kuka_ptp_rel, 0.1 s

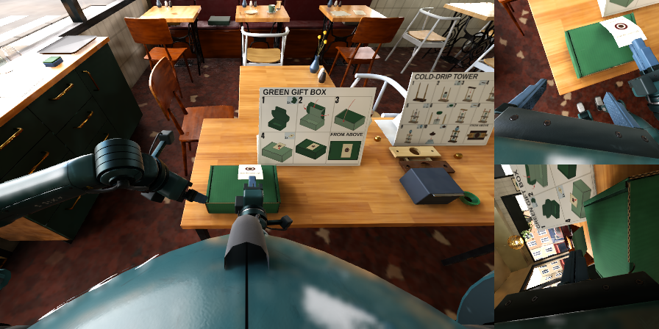R joints 5 11 -58 107 -59 -65 -19, 438 -16 147, 97 -1 -25, -25 1 -97, 0. L joints 46 56 -62 135 -129 81 41, 380 161 195, 35 -19 -92, -49 -87 -1, 108. Torso joints 475. Base. Head 0 50. Camera 106 0 618, 64 0 -77, 0 -100 0

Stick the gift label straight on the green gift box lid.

R: PTP_REL {A1 -0.17, A2 0.08, A3 -0.06, A4 0.01, A5 -0.19, A6 0.02, A7 0.18}
R: GRIP(0.4)
